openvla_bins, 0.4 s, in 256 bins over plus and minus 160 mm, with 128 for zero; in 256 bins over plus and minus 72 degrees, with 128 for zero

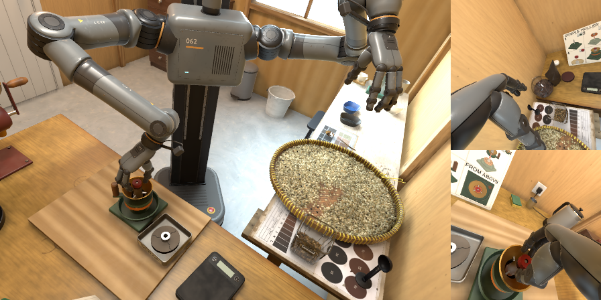R -273 102 825, -15 73 67, -80 30 -51, 34, tips 16 22 123, 26 72 125, 6 72 124, -13 40 66. L 334 -142 652, -16 73 66, -19 -68 71, 96, tips 17 13 122, 29 -106 123, 6 -107 125, -18 -107 121. Base. Camera 1557, 16 -73 -66

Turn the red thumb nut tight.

129 127 131 142 63 69 76 128 131 128 128 125 128 128 124 128 128 128 128 128 128 128 128 128 128 255 128 128 128 128 128 128 128 128 128 128 128 128 128 128 128
